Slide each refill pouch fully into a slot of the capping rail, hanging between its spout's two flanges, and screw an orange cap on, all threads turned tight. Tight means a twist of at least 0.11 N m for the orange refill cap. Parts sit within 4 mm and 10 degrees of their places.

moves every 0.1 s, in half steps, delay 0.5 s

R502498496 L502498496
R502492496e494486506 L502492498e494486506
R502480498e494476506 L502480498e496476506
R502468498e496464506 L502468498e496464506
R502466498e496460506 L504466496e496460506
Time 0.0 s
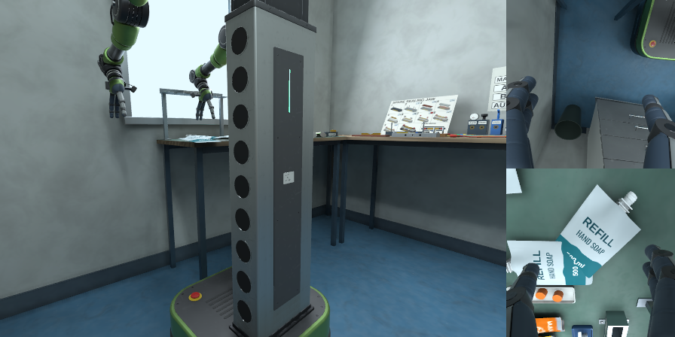C508 R435476608500600500432500574126t500425646i512574647m488574647e478390561 L353476533500600500568500427126t500575645i512426647m488426647e397390486

R504476496e494468506 L504476496e494468506
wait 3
R506502504504506504500t500503500i500497500m500497500 L504504498502494502500t500497500i500504500m500504500
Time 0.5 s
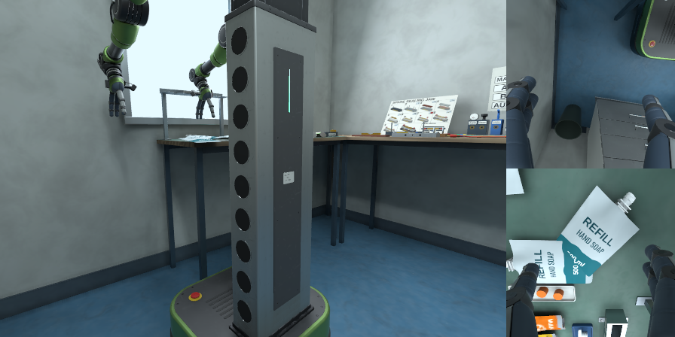C508 R435473608500600500432500574126t500425646i512574647m488574647e478386561 L353473533500600500568500427126t500575645i512426647m488426647e397386486

R512506509508512508500t500511500i500489500m500489500 L508512496502490504500t500488500i500512500m500512500
R519512515511518513500t500512500i500488500m500488500 L514522495504482506500t500488500i500512500m500512500
R525514519515524517500t500511499i500489499m500489499 L518526493503476510500t500489500i500511500m500511500
R531512524517530521500t500510499i500490499m500490499 L522530493505470510500t500489500i500511500m500511500
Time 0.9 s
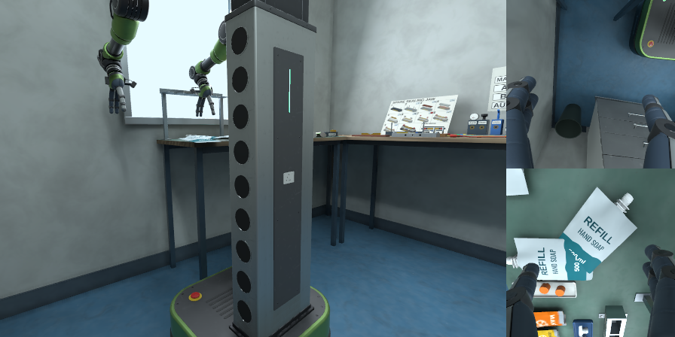C508 R435471608500600500432500574126t500425646i512574647m488574647e478385561 L354471533500600500568500427126t500575645i512426647m488426647e397385486

R539508524519534523500t500511500i500489500m500489500 L527532492505466510500t500489500i500511500m500511500
R545500521517536523500t500512500i500488500m500488500 L531530488506464508500t500489500i500511500m500511500
R551492515517538521500t500513500i500487500m500487500 L535526484504462506500t500489500i500511500m500511500
R560480509515540521500t500512500i500488500m500488500 L539522478500460502500t500489500i500511500m500511500
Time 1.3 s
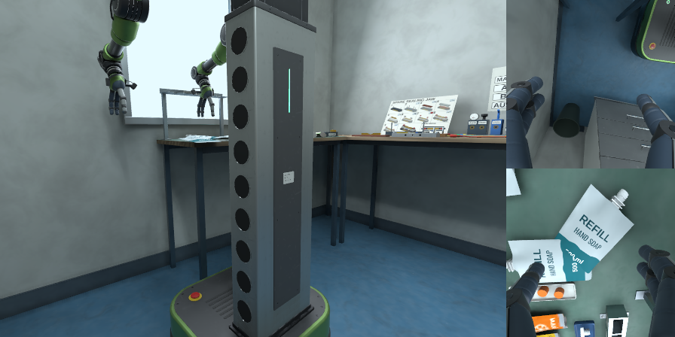C508 R436473610495600504438493578110t500436646i512562647m488562647e484390558 L354474533498600501573502432109t500564646i512438647m488438647e399388484

R568472504513540521500t500512500i500488500m500488500 L544516474498460500500t500489500i500511500m500511500
R574464498511540521500t500512500i500488500m500488500 L548512471498460498500t500489500i500512500m500512500
R576458494509540519500t500512500i500488500m500488500 L550508469498460496500t500489500i500512500m500512500
R579454490509542519500t500502500i500498500m500498500 L552506467496458494500t500488500i500512500m500512500
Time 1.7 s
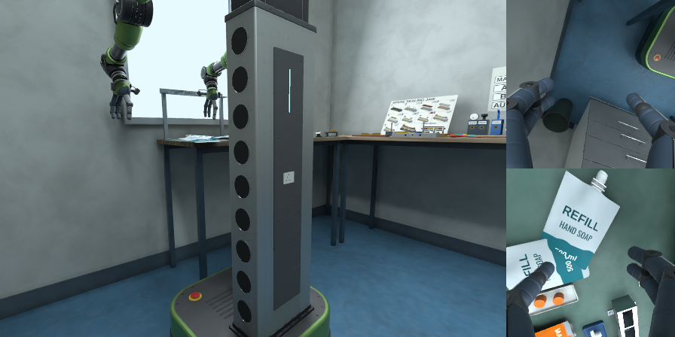C508 R442474615484597517456478587084t500449646i512550647m488550647e495399551 L359479532491600502585508448084t500551646i512450647m488450647e405394478

R579450489507542516500t500510498i500492499m500492499 L554506465494458494500t500494499i500505499m500505499
R581446487507542516500t500502500i500498500m500498500 L554504465494460494500i500503500m500503500
R583442485507542516500t500510498i500492499m500492499 L556502463494460492500t500494499i500504499m500504499
R585440483507544516500t500501501i500498501m500498501 L556498463495460490500t500487497i500510498m500510498
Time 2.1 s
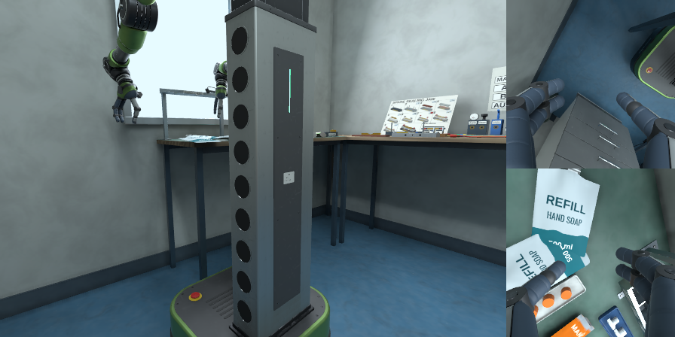C508 R454469616478593528482467593055t500463646i512535647m488535647e507406540 L366482528491600499595508469058t500538646i512463647m488463647e411400471

R585440481507544516500t500506499i500495499m500495499 L558496461493460490500t500498500i500502500m500502500
R583440481507544516500t500498501i500500501m500500501 L558494461493462490500i500499501m500499501
R579440481509542515500 L556494463493464488500t500506502i500496501m500496501
R571444480507538512500 L550494465493466488500
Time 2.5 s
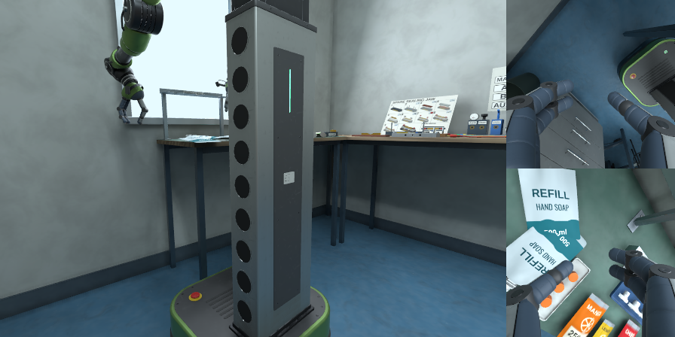C508 R467460615477590538509463592041t500471645i512529646m488529646e516410528 L375483522495600494600504493042t500530645i512471647m488471647e418405463

R561452481507534510500i500501500m500501500 L542496470493470490500
R547464487506526508500 L533496476494478492500
R535474490504518506500 L525496483496484494500
R520484495502510502500
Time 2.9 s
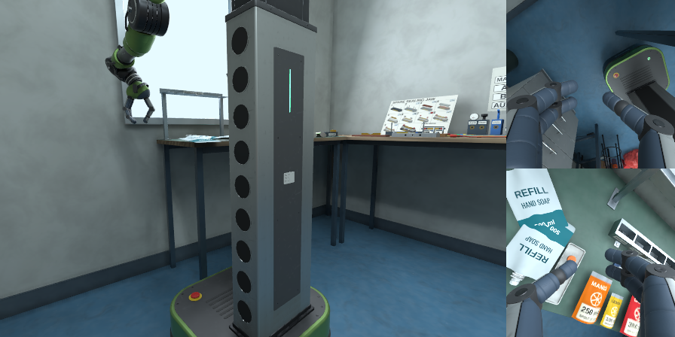C508 R482450612479586548536462585035t500474645i512526646m488526646e522412517 L385483515503599490599499517034t500526645i512475646m488475646e424409456

L506500494
R502498498500502500500
hold
hold
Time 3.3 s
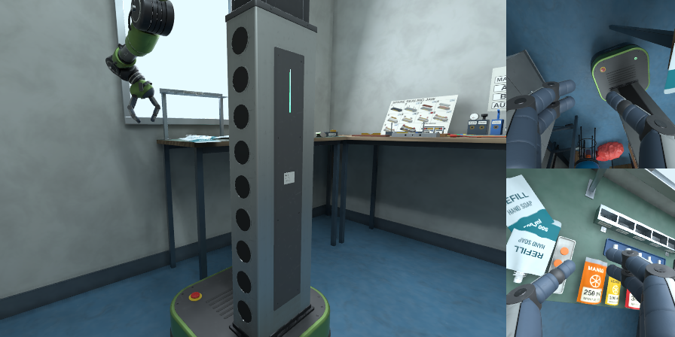C508 R492442609484582554554461575038t500472645i512527647m488527647e523412509 L393482511511599487594494533038t500528646i512473647m488473647e429410451

hold
hold
R502498496 L502498498
L502498496
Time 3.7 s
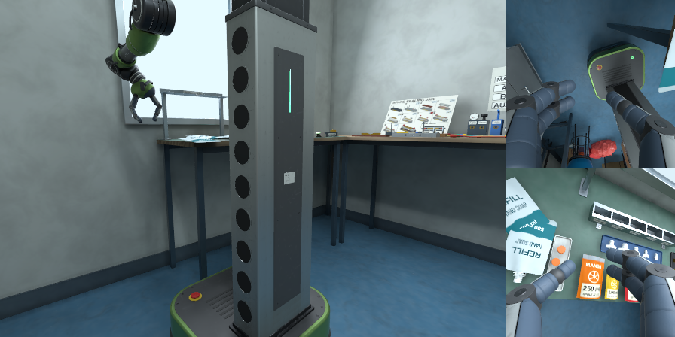C508 R494441609485582555557461573038t500472645i512527647m488527647e523412509 L394482510513598487593493536038t500528646i512473647m488473647e429410450

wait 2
L500498498
hold
R502498498
B501497499
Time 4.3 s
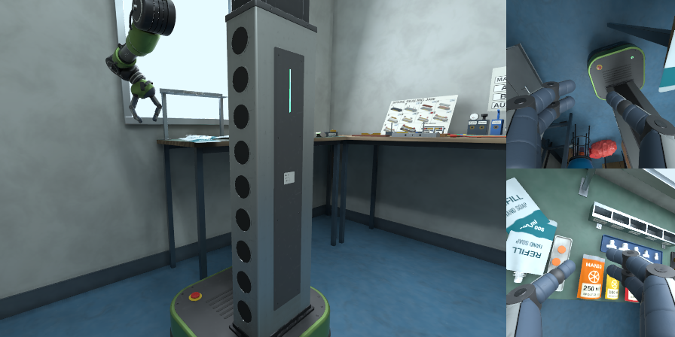C508 R494441609485582555557461573038t500472645i512527647m488527647e523412508 L394482510513598487593493536038t500528646i512473647m488473647e429410450

B505488496
B511474492
B517461488
B521450485
R507506512 B524444483
B525441483
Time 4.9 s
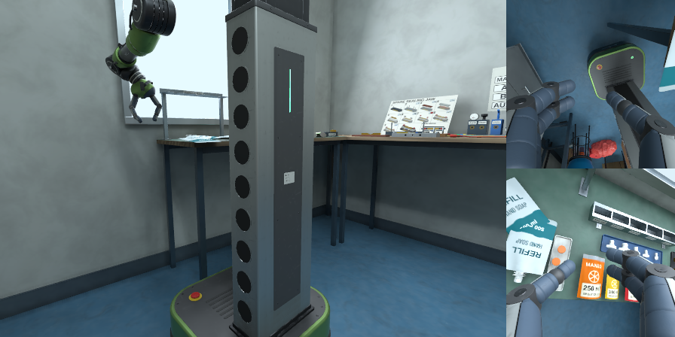C508 R494440609485582555557461573038t500472645i512527647m488527647e524412510 L394482510513598487593493535038t500528646i512473647m488473647e430410452

B524442483
B521447484
B518456486
B514467490
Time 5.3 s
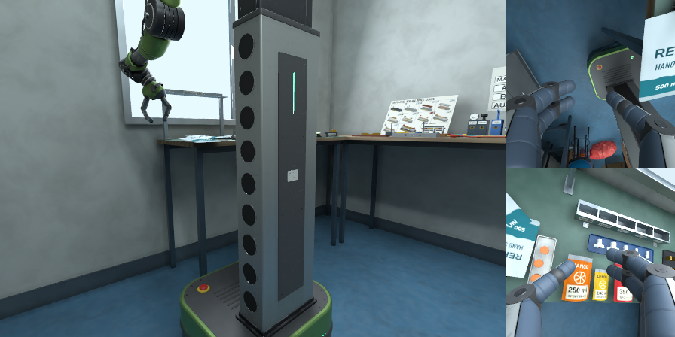C508 R507440625487582556559461570038t500472645i512527647m488527647e535412528 L404482530512598487594493532038t500528646i512473647m488473647e438410473

B509480494
hold
hold
hold
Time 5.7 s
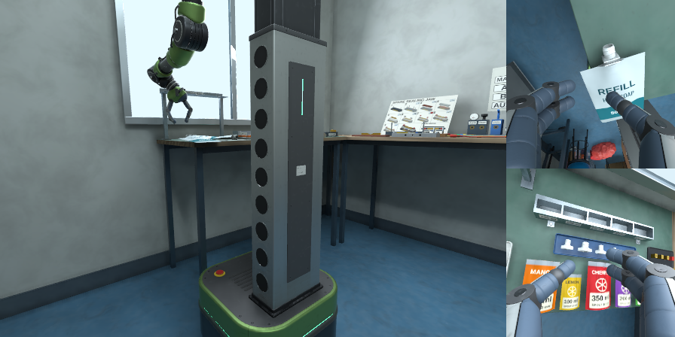C508 R527441648490582556563462568038t500472645i512527647m488527647e548412546 L418482558511598485596493528038t500528646i512473647m488473647e449410497

hold
hold
hold
hold
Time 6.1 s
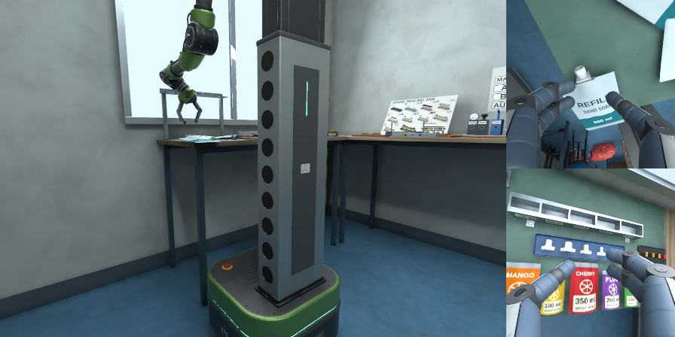C508 R533441655490582556564462567038t500472645i512527647m488527647e551412551 L423482566511598485596493526038t500528646i512473647m488473647e452410502

hold
hold
hold
L496514496500498500500
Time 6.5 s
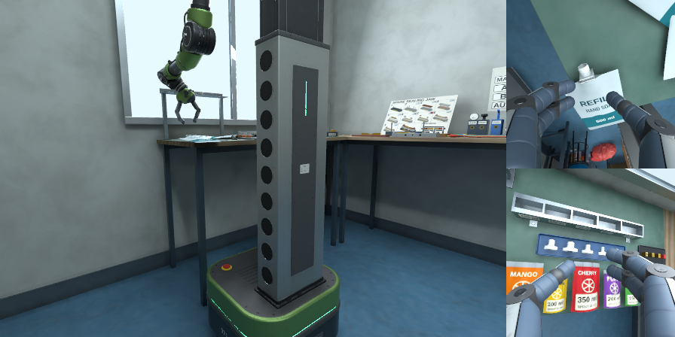C508 R531440653491582557564461567038t500472645i512527647m488527647e551412551 L422482565511598486596493526038t500528646i512473647m488473647e452410502

L492530498
L490548497500496500500
L488556497500494500500
L488560495500494500500
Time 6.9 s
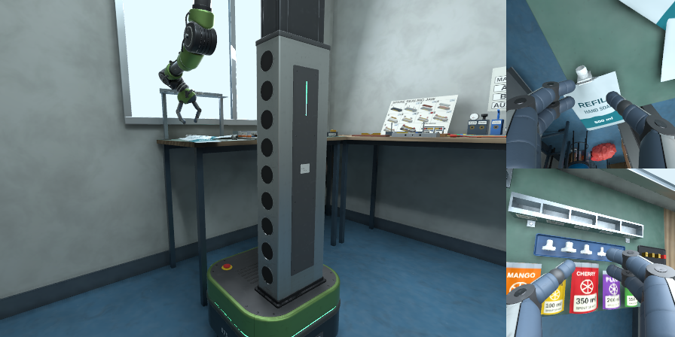C508 R532441654490582556564461567038t500472645i512527647m488527647e551412551 L423482566511598485596493526038t500528646i512473647m488473647e452410502

L490556495
L494548494500498500500
L498540496
L498532498
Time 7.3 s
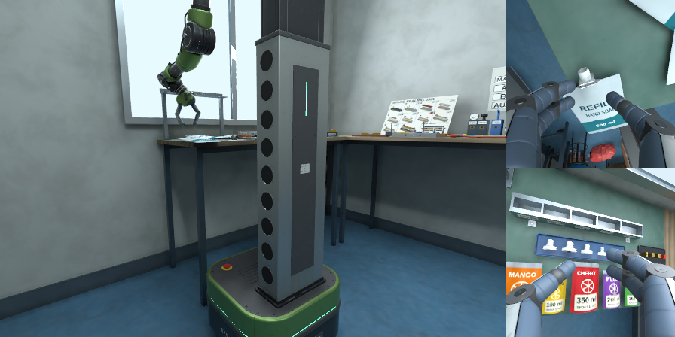C508 R532441654491582556564461567038t500472645i512527647m488527647e551412551 L421487565512598485596493528038t500528646i512473647m488473647e450410504

L500524498
hold
L500504500
hold
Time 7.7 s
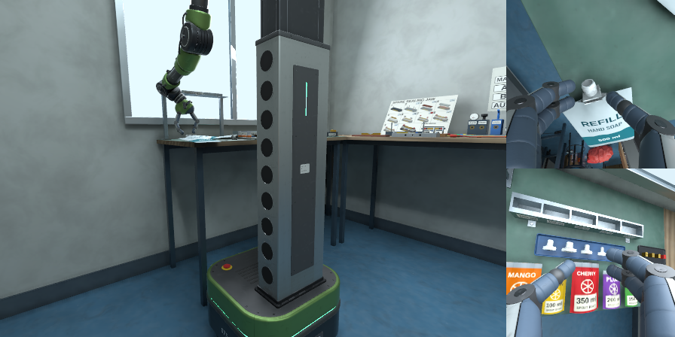C508 R532441654491582556564461567038t500472645i512527647m488527647e551412551 L420497565512598485595493530038t500528646i512473647m488473647e447409507

hold
hold
L502504498t500495500i500504500m500504500
L502506498502498500500t500487500i500512500m500512500
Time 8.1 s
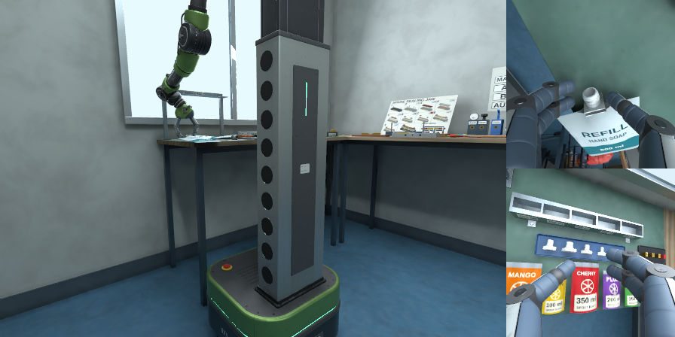C508 R532441654491582556564461567038t500472645i512527647m488527647e551412551 L419501565512598485595493530038t500528646i512473647m488473647e446408509

L500506498
L500504498t500488500i500512500m500512500
Lt500496498i500503499m500503499
Lt500490495i500506497m500507497
Lt500484492i500510495m500514494
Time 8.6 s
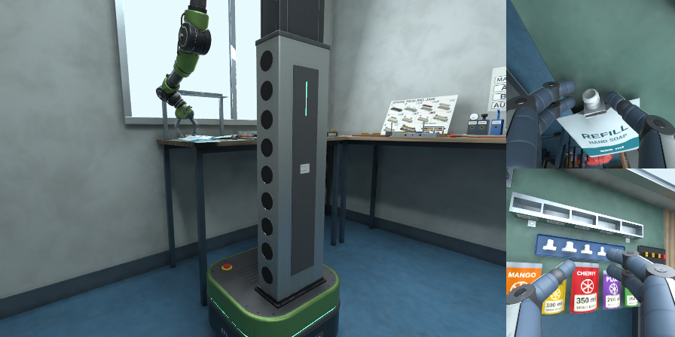C508 R532441654491582556564461567038t500472645i512527647m488527647e551412551 L419502565512598486595493530030t500524646i512477647m488477647e445408509

Lt500482491i500513495m500517493
Lt500485493m500518492
Lt500490495i500507498m500511496
Lt500493497
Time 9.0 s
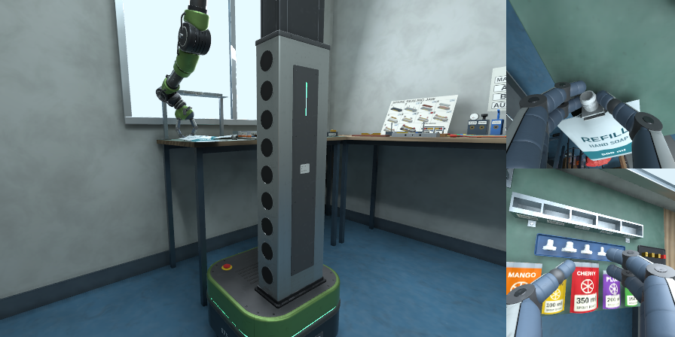C508 R532441654491582556564461567038t500472645i512527647m488527647e551412551 L419502565512598486595492531013t500514645i512486646m488483647e445408509

Lt500510505i500494503m500493504
Lt500511506i500493504m500492504
Lt500507504i500496502m500496502
Lt500497499i500503499m500503499
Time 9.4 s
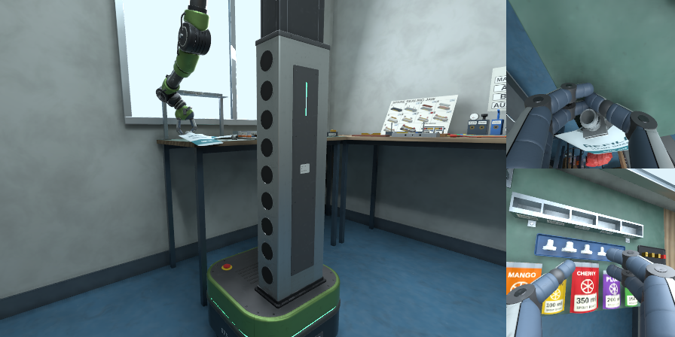C508 R532441654491582556564461567038t500472645i512527647m488527647e551412551 L419502565512598486595492531000t500502639i512495642m488495642e445408509

L500490498t500498499i500501499m500502499
L502480498t500508501i500492501m500492501
L506474498500502500500t500519503i500483502m500483502
L512474497500504500500t500519503i500482502m500483502
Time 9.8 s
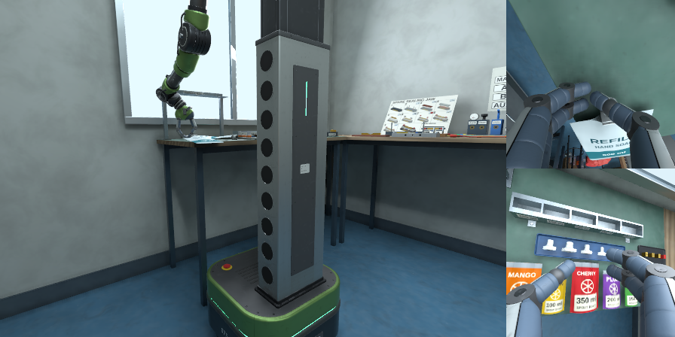C508 R532441654491582556564461567038t500472645i512527647m488527647e551412551 L419502565512598486595492531004t500510644i512490646m488489646e445408509

L522480497500508500500t500513501i500488501
L530486498500512500500
L534490500500514502500
L534492500500514502500
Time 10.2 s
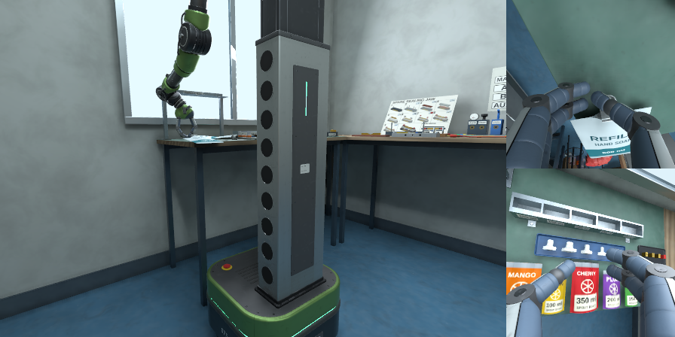C508 R532441654491582556564461567038t500472645i512527647m488527647e551412551 L420500565512598486595492531013t500516644i512485646m488485646e446409508

L526494497500510500500
hold
hold
L502500498
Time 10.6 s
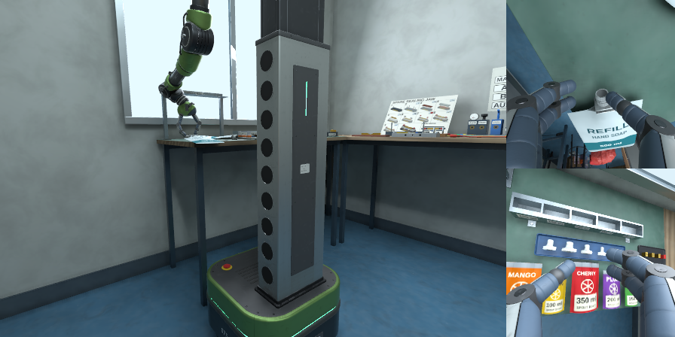C508 R532441654491582556564461567038t500472645i512527647m488527647e551412551 L424497565511598486597493525037t500528646i512474647m488474647e449409506

hold
hold
L502508496500502500500
L504520494502504500500
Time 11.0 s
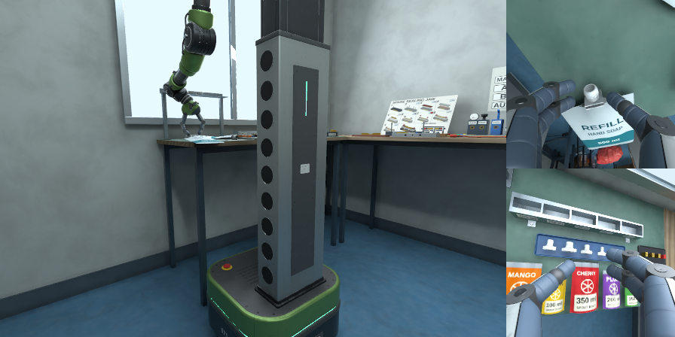C508 R532441654491582556564461567038t500472645i512527647m488527647e551412551 L427496565510598485598493521038t500528645i512473647m488474647e451410505

L504526492
L504524494
L502516496
L500508498
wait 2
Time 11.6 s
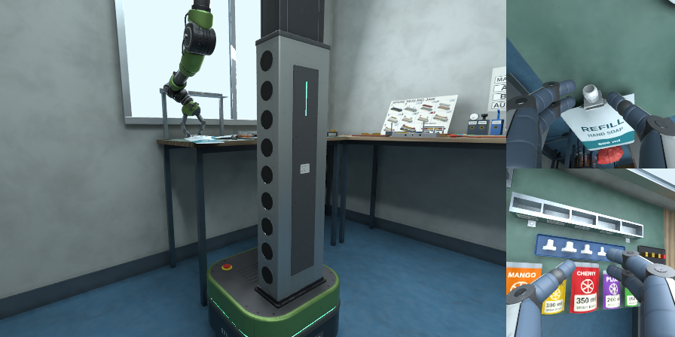C508 R532441654491582556564461567038t500472645i512527647m488527647e551412551 L427498564510598485598493519038t500528645i512473647m488474647e451410505

hold
L502502498500502502500t500494500i500506500m500506500
L502506500498502504500t500488500i500512500m500513500
L502506500498502504500t500488500i500512500
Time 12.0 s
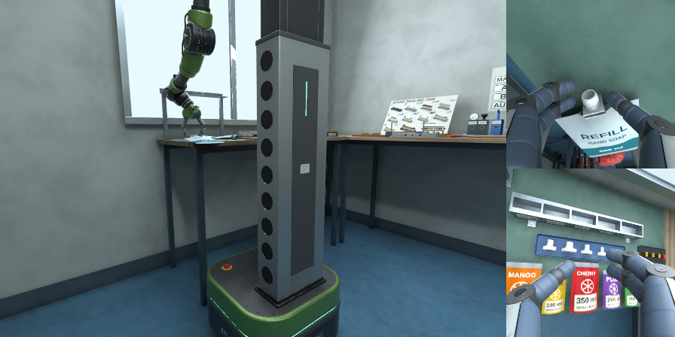C508 R532441654491582556564461567038t500472645i512527647m488527647e551412551 L428501564510598486598493519038t500528645i512473647m488474647e450409506

L500504500t500489500i500511500m500508500
Lt500494498i500505498m500505498
Lt500489495i500508497m500510496
Lt500483492i500511495m500517493
Li500511496
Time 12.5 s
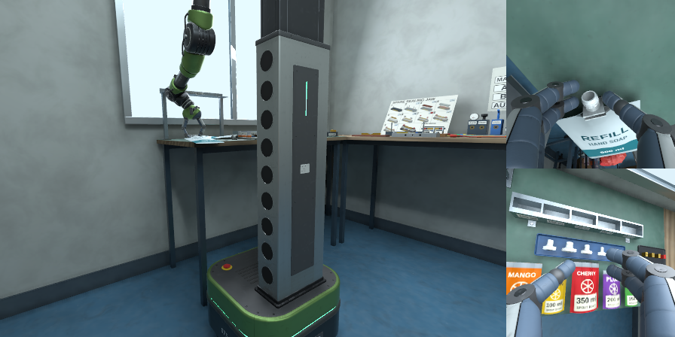C508 R532441654491582556564461567038t500472645i512527647m488527647e551412551 L428502564508598485598495518019t500519646i512482647m488483647e450409506

Lt500490496i500509497
Lt500509506i500495504m500493504
L500500498t500505503i500497502m500497502
Lt500509504i500494503m500494503
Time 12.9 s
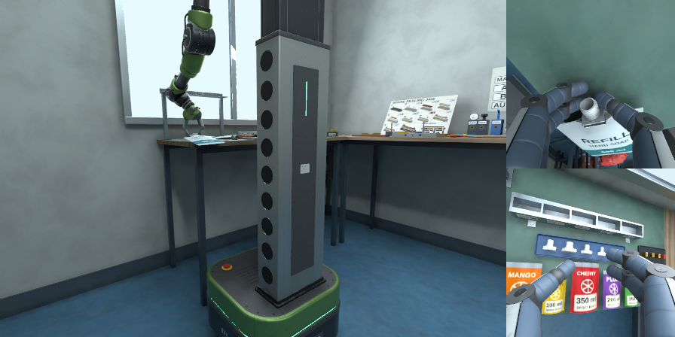C508 R532441654491582556564461567038t500472645i512527647m488527647e551412551 L428502564508598484598495518000t500507642i512491644m488492644e450409506

Lt500499500i500500501m500500501
Lt500496499i500503499m500503499
Lt500495499i500502499m500503499
Lt500499500i500500499m500501500
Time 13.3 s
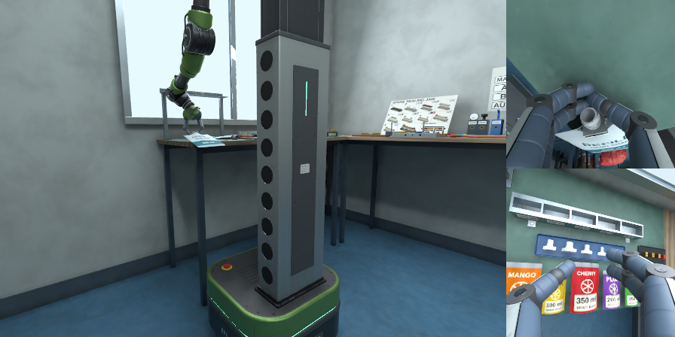C508 R532441654491582556564461567038t500472645i512527647m488527647e551412551 L428502564508598485598495518000t500508644i512493645m488493645e450409506

Lt500502501i500498501m500498501
Lt500503501
Lt500507501i500494501m500494501
Lt500514501i500486501m500487501
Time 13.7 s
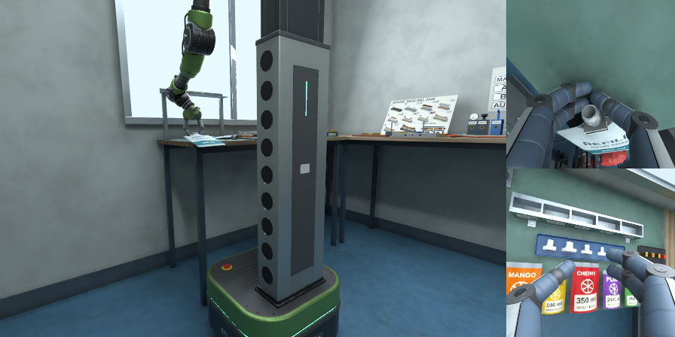C508 R532441654491582556564461567038t500472645i512527647m488527647e551412551 L428503564508598485598495518000t500506643i512494645m488493645e450409506

Lt500518501i500482501m500482501
Lt500515501i500483501
Li500485501m500491500
Li500488501
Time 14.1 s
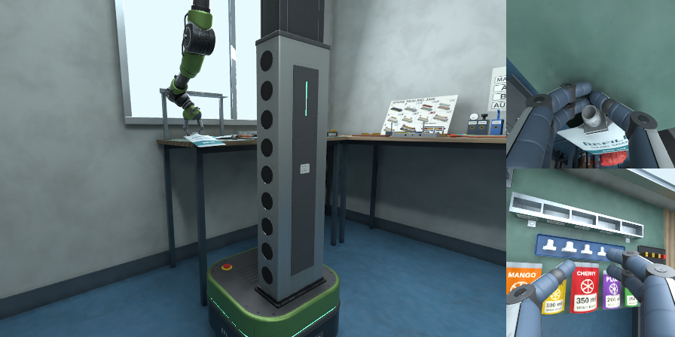C508 R532441654491582556564461567038t500472645i512527647m488527647e551412551 L428503564508598485598495518001t500509644i512492646m488491646e450409506

Li500489501
hold
hold
Li500494502
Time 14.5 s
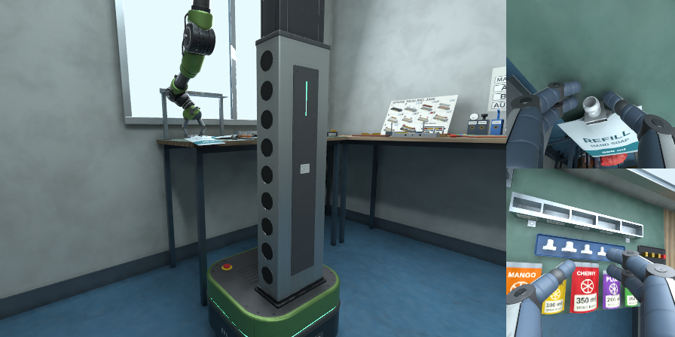C508 R532441654491582556564461567038t500472645i512527647m488527647e551412551 L428502564508598485598495518034t500527646i512477646m488475647e450409506

Li500495502
Li500496502
L500496496
L500492496i500496502
L500492496i500497502
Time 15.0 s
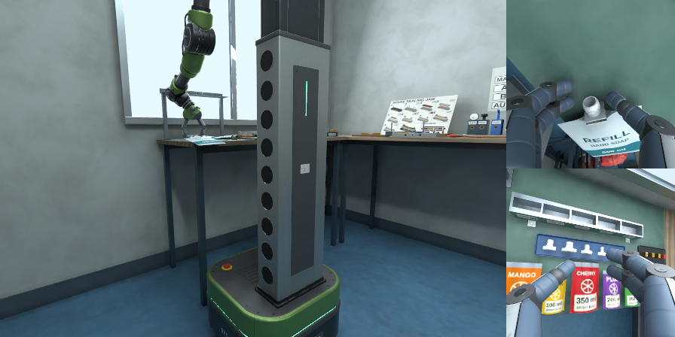C508 R532441654491582556564461567038t500472645i512527647m488527647e551412551 L428502564508599485598495518039t500528646i512471646m488473647e450409506

Li500502500
Li500505499
hold
Li500503499
hold
L502498496502498500500
